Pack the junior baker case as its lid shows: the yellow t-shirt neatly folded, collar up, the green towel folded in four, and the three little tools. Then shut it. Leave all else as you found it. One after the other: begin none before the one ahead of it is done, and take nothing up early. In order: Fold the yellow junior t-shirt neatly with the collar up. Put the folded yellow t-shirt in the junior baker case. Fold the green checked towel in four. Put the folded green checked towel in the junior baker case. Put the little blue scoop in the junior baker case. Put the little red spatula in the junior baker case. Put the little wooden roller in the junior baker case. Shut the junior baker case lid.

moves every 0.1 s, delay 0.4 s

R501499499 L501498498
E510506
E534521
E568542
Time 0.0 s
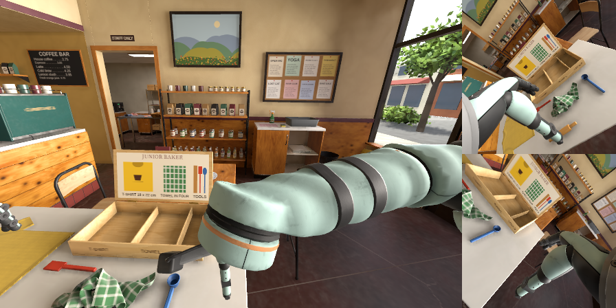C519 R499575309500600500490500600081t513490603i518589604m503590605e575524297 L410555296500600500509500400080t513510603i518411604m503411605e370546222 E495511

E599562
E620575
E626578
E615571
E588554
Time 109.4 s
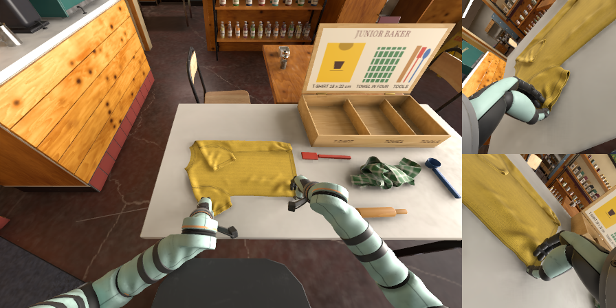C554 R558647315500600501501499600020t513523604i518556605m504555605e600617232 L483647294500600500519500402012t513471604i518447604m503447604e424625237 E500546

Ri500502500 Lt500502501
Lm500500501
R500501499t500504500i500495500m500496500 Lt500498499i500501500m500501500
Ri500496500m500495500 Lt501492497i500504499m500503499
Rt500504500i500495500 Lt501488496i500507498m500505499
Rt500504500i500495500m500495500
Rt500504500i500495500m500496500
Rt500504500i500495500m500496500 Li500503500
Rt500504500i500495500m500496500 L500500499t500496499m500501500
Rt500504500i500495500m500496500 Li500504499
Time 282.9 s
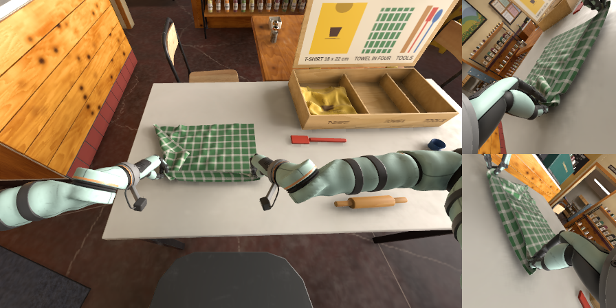C558 R520623308494599510450488586000t513534606i516540605m504539607e608570283 L448623306505599511464512408007t513468604i519445607m503452605e372568246 E500546

Li498503499m501497500
Li498505500m501499501
Lm501501501
Li499506500m500502501
Li499506500
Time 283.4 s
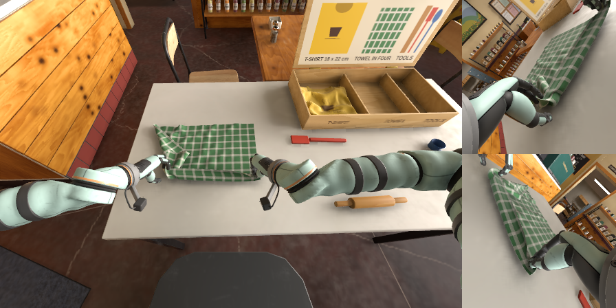C558 R520623308494599510450488586000t513534606i516540605m504539607e608570283 L448623306505599511464512408031t512480605i518437604m503436604e372568246 E500546

Li499506500m500502501
Lm500502500
Li499505499
hold
Lm501500500
L498494499499500501500m501500500
L496488497497500501500i500503500
L496482497496500502500
L496478499495500503500
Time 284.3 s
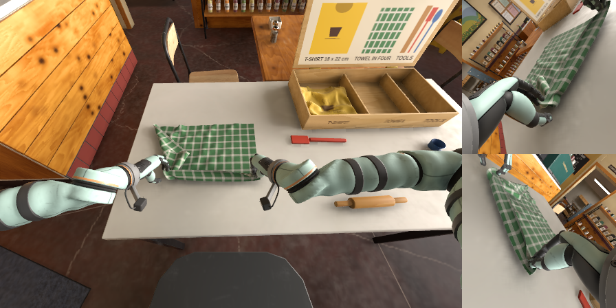C558 R520623308494599510450488586000t513534606i516540605m504539607e608570283 L448623306505599511464512408026t512480605i517442605m503441605e372568246 E500546

L500475503494502503500i500500499
L503475508492504503500i500497500m499500500
L506477514492505503500
L509481519493505503500
L510486518495504503500
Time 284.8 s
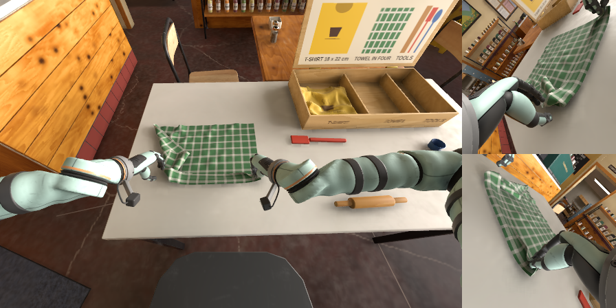C558 R520623308494599510450488586000t513534606i516540605m504539606e608570283 L446617305502600506463506407024t512480605i517445605m504441605e371561248 E500546

L508489514496503502500
L505493508
hold
hold
L498501498502502499500t500499500i500501500m500501500
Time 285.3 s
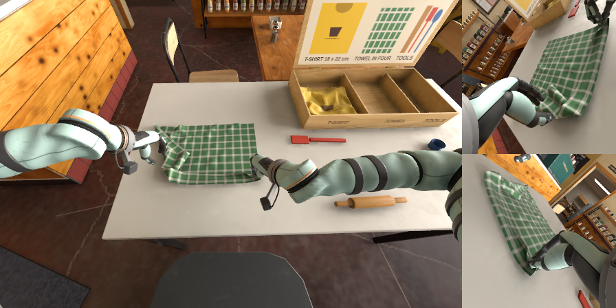C558 R520624308494599510450488586000t513534606i516540605m504539606e608570283 L449607313496600493456492411026t512480605i517442605m503441605e376556259 E500546

L497504498504503498500
L495506497506505496500
L493508496507506495500
L492511495508507494500
L491512495509509493500
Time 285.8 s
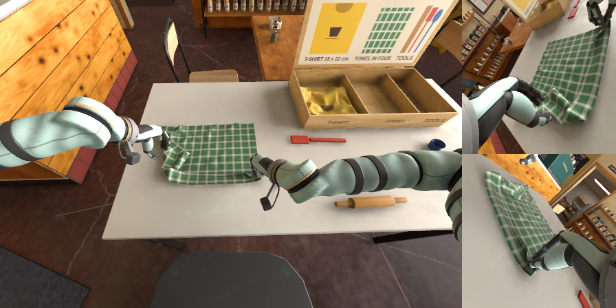C558 R520623308494599510450488586000t513534606i516540605m504539606e608570283 L450606315496600492454491412025t512480605i517442605m503441605e376556261 E500546

L490513495510509492500
L490513495511509492500
L491511495510508493500
L493509496508507494500
L495507497506505496500
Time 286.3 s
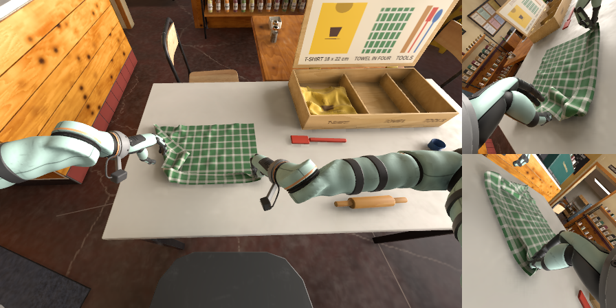C558 R520623308494599510450488586000t513534606i516540605m504539606e608570283 L447611314505600505443507418024t513479605i517443605m503442605e372557250 E500546

L496505498504503497500
hold
hold
hold
hold
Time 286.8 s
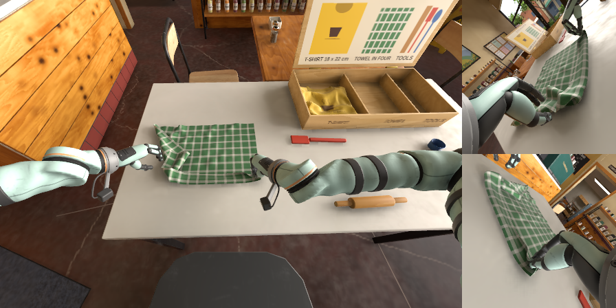C558 R520623308494599510450488586000t513534606i516540605m504539606e608570283 L442618313519596520434528430024t513479605i517443605m503442605e369556240 E500546

hold
L502499499
hold
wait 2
Rt501516494i500490496m500496497
Rt500505497i501500499m500505498
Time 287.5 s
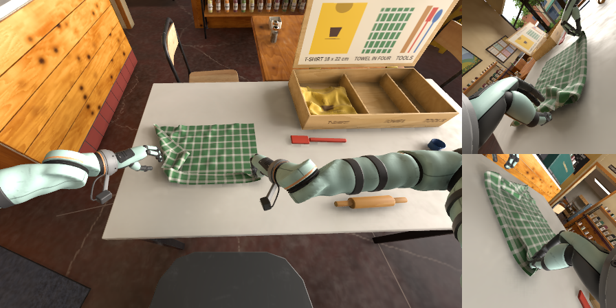C558 R520623308494599510450488586000t513534606i516540605m504539606e608570283 L442618313520596521434530431024t513479605i517443605m503442605e369556240 E500546

Rt500491499i501512501m500514499
Rt500489499i501516501m500515500
Rt500487499i501518500m500512500
Rt500492499i501511499m500508500
Rt500497500i500504500
hold
Ri500499500
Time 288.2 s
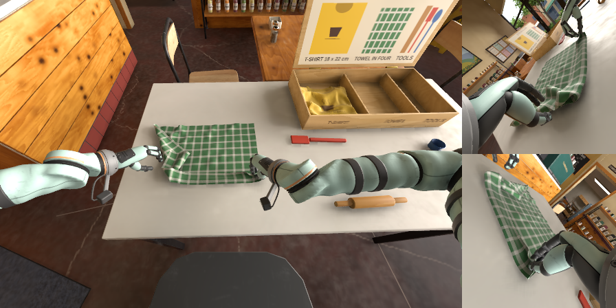C558 R520623308494599510450488586009t513528605i517548606m503550605e608570283 L442619313520596521434530431024t513479605i517443605m503442605e369556240 E500546

hold
hold
hold
hold
hold
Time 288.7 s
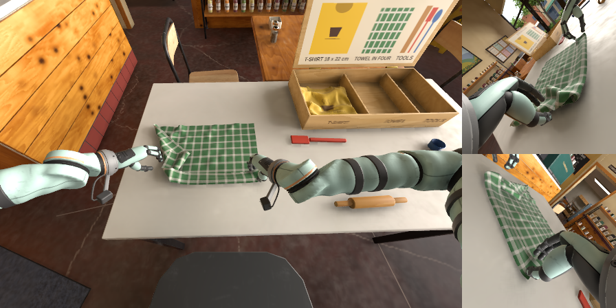C558 R520623308494599510450488586025t513521605i518558606m503558605e608570283 L442618313520596521434529431024t513479605i517443605m503442605e369556240 E500546

R501499499
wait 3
R501493499499502500500 L500496501
R502487499499503500500 L499493503499498501500
R502484500500503500500 L498492505498496502500
R501484501500504500500 L498491506498496502500
R501484502499505499500 L498490507498496502500
R501484503499505499500 L497490509497495502500
R501487505499505500500 L496490510497494502500
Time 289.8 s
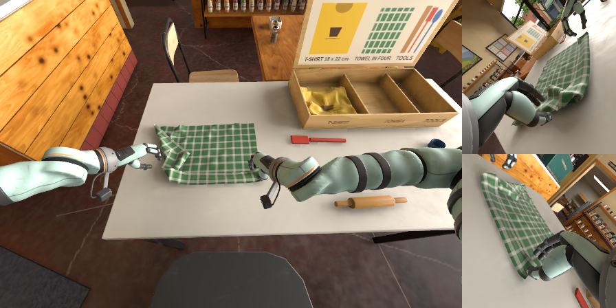C558 R521620308495599510452489587024t513521605i518557605m503558605e608569283 L442617314519596521435528429024t513479605i517443605m503442605e369555240 E500546

R501490509498504500500 L496489512497493502500
R501490517497504499500 L496489515496492503500
R501491524497505499500 L495489517495492504500
R500492532497505499500 L495491519495492504500
R501492537497505498500e489488510 L495493520496491504500
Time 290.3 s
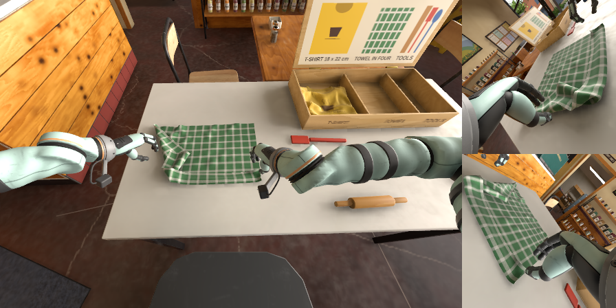C558 R521613310496600508460491591024t513521605i518557605m503558605e607564286 L439613319514598517441522422024t513479605i517443605m503442605e370554243 E500546

R501494539497506499500e487490511 L494495522496489503500
R500496538497506499500 L494497523496489502500
R500499535498506499500 L495499523496489502500
R500500532499506500500 L495499524497489502500
R500502529500506500500 L496499523497490501500
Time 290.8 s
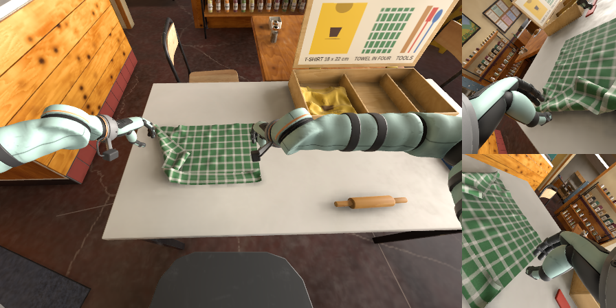C558 R521609327500600502469498595024t513521605i518557605m503558605e603559290 L436609329505599509454510412024t513479605i517443605m503442605e372555251 E500546

R500503528500506500500 L496500522497490501500
R500505525499506500500 L496501521498491501500
R500506522500505500500 L497501519498492501500
R500505519500504500500 L498501517498493501500
R501505517500504500500 L498501515499494501500
